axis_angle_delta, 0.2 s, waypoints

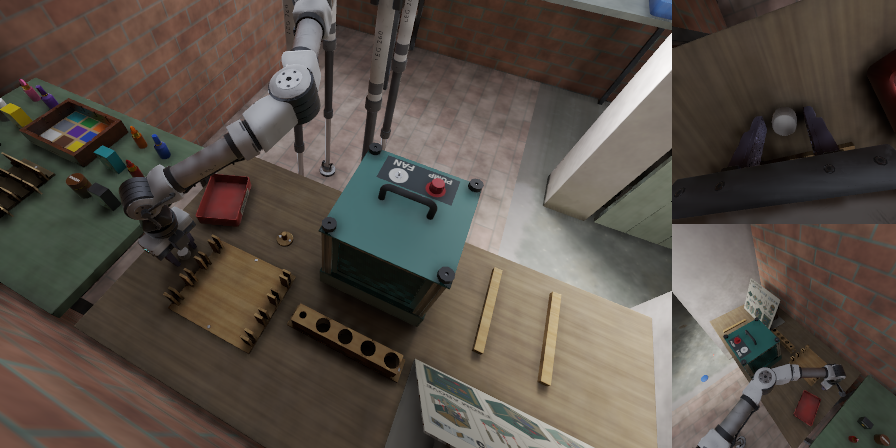R 877 -36 13, 0 0 -100, -100 6 0, 46. Base. Camera 1061 455 748, -50 -22 -84, -44 90 3

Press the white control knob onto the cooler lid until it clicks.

position: 0.0 0.0 0.0; rotation: -0.04 -0.61 -0.79 0.1; gripper: 1.5
